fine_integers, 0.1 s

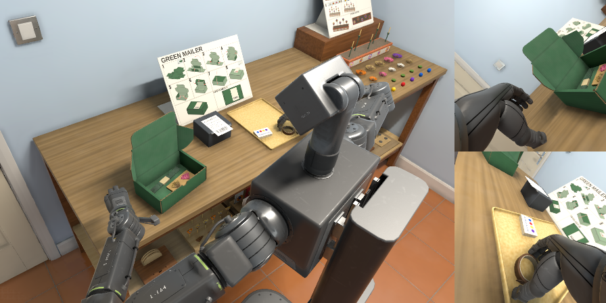R 424 -556 816, 1 1 -100, 87 50 1, 63, tips 13 1 105, 18 77 106, 3 77 105, -11 78 102, -23 79 90. L 507 224 923, 45 -20 -87, -79 36 -50, 53, tips 12 -6 104, 18 -73 105, 3 -72 105, -10 -72 103, -23 -74 92. Base. Camera -147 551 1770, 47 -57 -67, -74 -67 5
42411,-55650,81560,15663,27159,214,6338,1275,122,10451,1766,7725,10562,348,7714,10524,-1056,7766,10171,-2313,7905,9022,50695,22418,92305,-15171,23430,-6236,5346,1236,-643,10431,1775,-7262,10543,322,-7236,10513,-1002,-7229,10257,-2282,-7449,9187,0,0,0

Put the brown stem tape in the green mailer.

42349,-55536,81161,15661,27153,252,6313,1268,134,10455,1768,7710,10563,334,7802,10517,-1057,7751,10171,-2279,7907,8991,50661,22505,92295,-15172,23430,-6236,5384,1240,-649,10433,1740,-7335,10468,319,-7266,10509,-1001,-7244,10258,-2280,-7447,9191,3,-10,3
